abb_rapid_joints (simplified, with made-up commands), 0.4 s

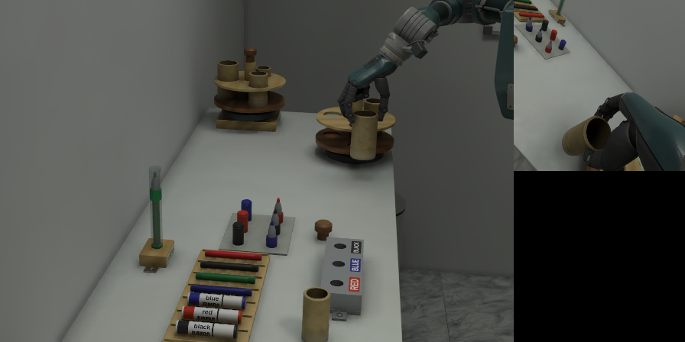R joints 88 42 -93 133 -125 67 -120, 415 13 147, 0 0 -100, 79 61 -1, 50, tips 15 13 124, 24 78 125, 7 77 125, -10 40 59, -21 40 54. Torso joints 716. Base. Camera -294 1729 723, 46 -81 -36, -86 -50 2
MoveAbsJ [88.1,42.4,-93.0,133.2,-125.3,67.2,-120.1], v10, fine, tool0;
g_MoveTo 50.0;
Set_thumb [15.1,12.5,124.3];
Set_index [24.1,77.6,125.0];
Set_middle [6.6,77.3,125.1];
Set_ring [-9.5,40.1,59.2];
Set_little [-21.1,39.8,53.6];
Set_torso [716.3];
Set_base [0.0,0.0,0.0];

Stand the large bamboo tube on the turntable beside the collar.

MoveAbsJ [95.9,49.2,-86.5,131.3,-108.8,68.0,-130.9], v200, fine, tool0;
g_MoveTo 35.3;
Set_thumb [16.3,38.1,119.7];
Set_index [22.8,65.5,123.1];
Set_middle [6.3,64.2,121.9];
Set_ring [-10.0,41.5,56.4];
Set_little [-21.1,40.6,52.0];
